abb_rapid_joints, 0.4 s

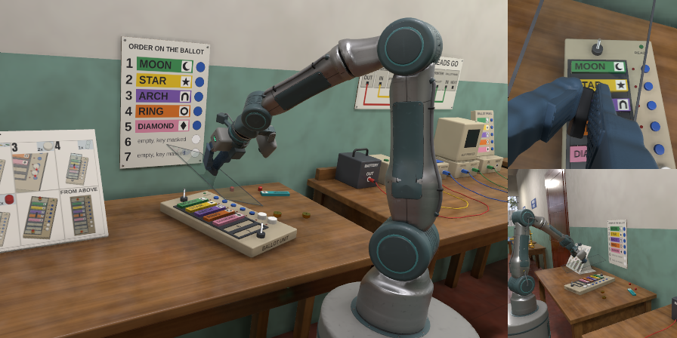R joints -33 4 121 -38 19 -122, 522 263 199, 64 18 -75, 16 -98 -10, 11. Torso joints 37. Base. Camera -601 685 551, 86 -42 -28, -41 -91 10
MoveAbsJ [-33.2,3.7,120.9,-38.1,18.9,-121.8], vmax, fine, tool0;
g_MoveTo 10.9;
Set_torso [37.1];
Set_base [0.0,0.0,0.0];

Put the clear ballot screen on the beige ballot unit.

MoveAbsJ [-30.3,11.3,121.9,-46.5,18.4,-135.7], vmax, fine, tool0;
g_MoveTo 0.1;
